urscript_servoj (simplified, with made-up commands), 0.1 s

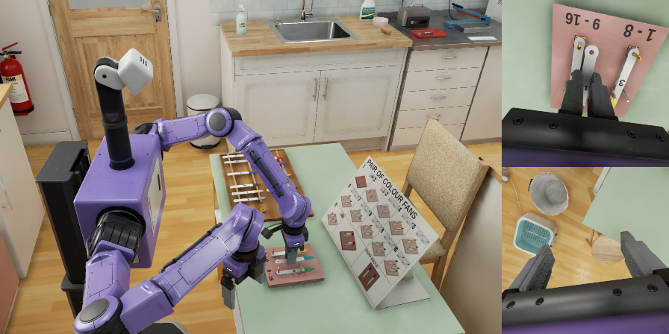R joints 152 78 48 125 -27 -123 129, 383 -317 1052, 0 0 -100, 68 74 0, 94. L joints 118 -11 37 70 -15 -66 74, 534 -32 866, -1 0 -100, -15 99 0, 13. Torso joints 716. Base. Camera 372 -1056 1910, 3 83 -56, 100 -3 1
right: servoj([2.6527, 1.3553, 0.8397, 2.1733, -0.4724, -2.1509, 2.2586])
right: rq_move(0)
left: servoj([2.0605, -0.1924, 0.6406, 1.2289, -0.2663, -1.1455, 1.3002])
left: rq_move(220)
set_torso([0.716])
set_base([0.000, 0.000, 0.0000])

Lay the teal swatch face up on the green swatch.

right: servoj([2.6525, 1.3568, 0.8394, 2.1729, -0.4729, -2.1516, 2.2578])
left: servoj([2.0357, -0.2285, 0.6443, 1.1707, -0.2496, -1.1727, 1.3116])
left: rq_move(255)
set_base([0.000, 0.000, 0.0001])
